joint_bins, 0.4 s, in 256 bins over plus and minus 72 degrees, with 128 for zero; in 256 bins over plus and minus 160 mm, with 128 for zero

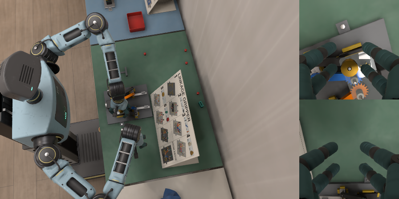R joints 75 56 -81 121 -100 92 65, 403 -191 110, 0 -2 -100, -100 1 0, 30, tips 18 -23 131, 19 23 131, -19 23 131, -19 -23 131. L joints 106 20 -122 114 -81 51 -116, 350 3 65, -7 -18 -98, -93 37 0, 35, tips 19 26 131, 19 -26 131, -19 -26 131, -19 26 130. Torso joints 704. Base. Camera 444 -463 1371, 5 36 -93, 98 -18 -2

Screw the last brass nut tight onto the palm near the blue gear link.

128 128 128 128 128 128 128 189 128 103 128 128 153 128 128 153 128 128 103 128 130 130 130 130 130 130 128 134 128 138 128 128 118 128 128 118 128 128 138 128 128 128 128 128
